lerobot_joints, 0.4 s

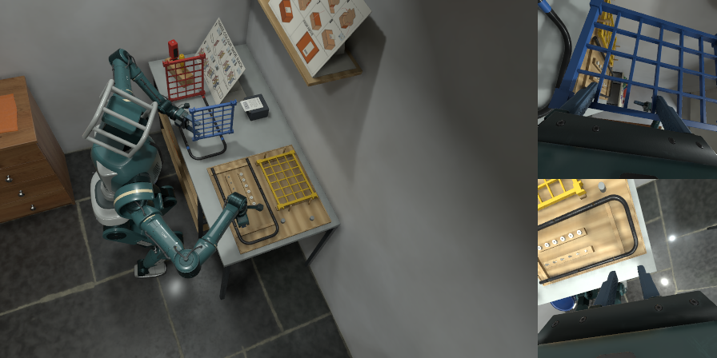R joints 105 67 -100 112 -90 84 -137, 448 -306 246, 17 1 -98, 4 -100 0, 36. L joints 29 93 -81 122 51 40 89, 361 258 177, 68 -73 -7, -4 -13 99, 99. Torso joints 353. Base. Camera 153 -960 1854, 25 45 -86, 95 -26 14
{"right_j1.pos": 104.8, "right_j2.pos": 66.7, "right_j3.pos": -99.7, "right_j4.pos": 112.3, "right_j5.pos": -90.0, "right_j6.pos": 84.0, "right_j7.pos": -136.6, "right_grip.pos": 32, "left_j1.pos": 29.3, "left_j2.pos": 92.9, "left_j3.pos": -81.4, "left_j4.pos": 122.1, "left_j5.pos": 50.6, "left_j6.pos": 40.1, "left_j7.pos": 88.6, "left_grip.pos": 90, "t1.pos": 353.0, "forward.pos": 0.0, "left.pos": 0.0, "turn_left.pos": 0.0}

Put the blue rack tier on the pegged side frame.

{"right_j1.pos": 104.8, "right_j2.pos": 66.7, "right_j3.pos": -99.7, "right_j4.pos": 112.4, "right_j5.pos": -90.0, "right_j6.pos": 84.1, "right_j7.pos": -136.6, "right_grip.pos": 32, "left_j1.pos": 23.5, "left_j2.pos": 94.1, "left_j3.pos": -88.7, "left_j4.pos": 121.2, "left_j5.pos": 59.2, "left_j6.pos": 54.8, "left_j7.pos": 81.1, "left_grip.pos": 81, "t1.pos": 353.1, "forward.pos": 0.1, "left.pos": 0.0, "turn_left.pos": 0.0}
